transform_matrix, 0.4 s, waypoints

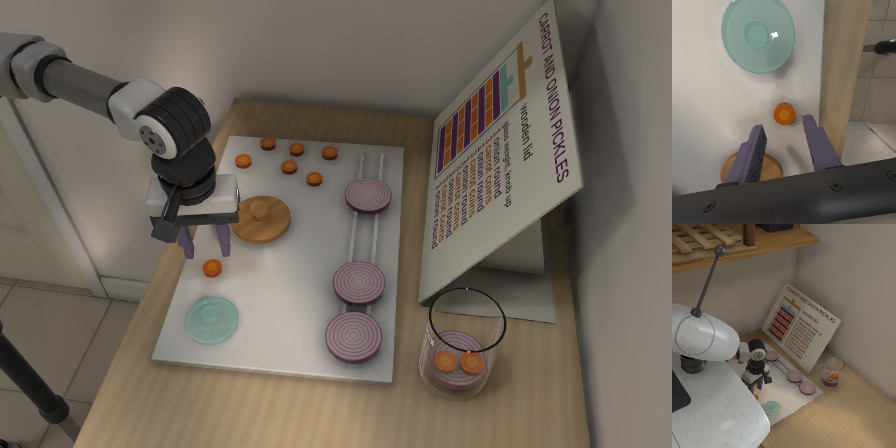R 499 242 65, 0 1 -100, -98 -22 0, 40. Base. Camera 765 -260 717, -11 66 -75, 99 15 -1
matrix: 0.218 -0.976 0.002 0.499 -0.976 -0.218 0.005 0.242 -0.005 -0.003 -1.000 0.065; gripper: 0.040
base: 0.000 0.000 0.000

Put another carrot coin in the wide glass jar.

matrix: 0.218 -0.976 0.003 0.499 -0.976 -0.218 0.004 0.242 -0.004 -0.003 -1.000 0.027; gripper: 0.042
